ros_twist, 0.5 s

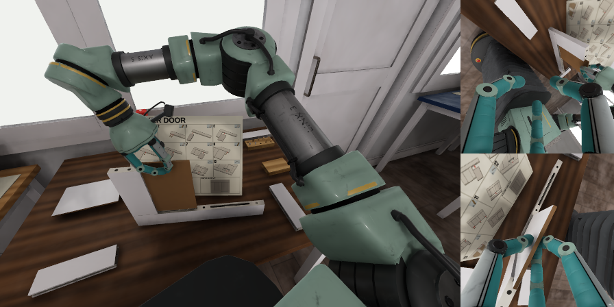R 456 -81 245, -17 -32 -93, -88 48 0, 1, tips 0 -15 146, 4 1 145, -5 2 145. L 386 262 340, 0 -57 -82, 89 -37 26, 46, tips 0 31 146, 26 -15 146, -27 -16 146. Base. Head -33 38. Camera 98 -45 544, 66 -43 -62, -54 -84 0

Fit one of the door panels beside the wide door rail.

right_twist: {linear: {x: 0.003, y: 0.003, z: 0.001}, angular: {x: -0.02, y: -0.01, z: 0.00}}
right_gripper: {position: 0.022}
right_thumb: {thumb_x: 0.000, thumb_y: 0.000, thumb_z: 0.000}
right_index: {index_x: 0.000, index_y: 0.000, index_z: 0.000}
right_middle: {middle_x: 0.000, middle_y: 0.000, middle_z: 0.000}
left_twist: {linear: {x: 0.000, y: 0.000, z: 0.000}, angular: {x: 0.00, y: 0.00, z: 0.00}}
left_gripper: {position: 0.046}
left_thumb: {thumb_x: 0.000, thumb_y: 0.000, thumb_z: 0.000}
left_index: {index_x: 0.000, index_y: 0.000, index_z: 0.000}
left_middle: {middle_x: 0.000, middle_y: 0.000, middle_z: 0.000}
cmd_vel: {linear: {x: 0.000, y: 0.000}, angular: {z: 0.000}}
head: {pan: 0.00, tilt: 0.00}
